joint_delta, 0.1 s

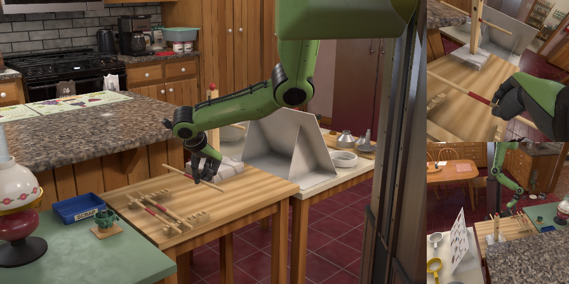R joints -5 29 77 -86 138, 314 -475 104, 22 -6 -97, -69 -71 -11, 5, tips 15 37 124, 24 57 125, 7 57 125, -10 38 59. Torso joints 925. Base. Camera 166 660 602, 9 -94 -32, -100 -8 -3

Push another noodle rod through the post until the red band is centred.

R431551581434514495t501512496i499494498m500495498r500500500 B500500500
